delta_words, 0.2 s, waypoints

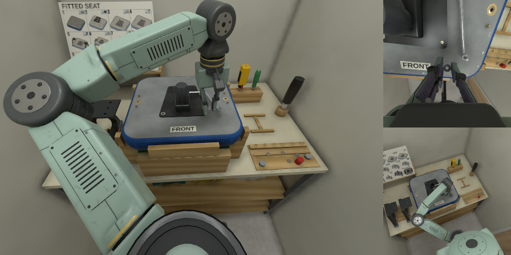R 60 334 409, 4 100 2, 98 -4 17, 17. Base. Head -4 47. Camera 1328, 0 73 68, 100 0 0

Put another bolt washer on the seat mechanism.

R left 21 down 18 away 42 tipnear 1 ccw 6 tipleft 2 close 3 B500500500
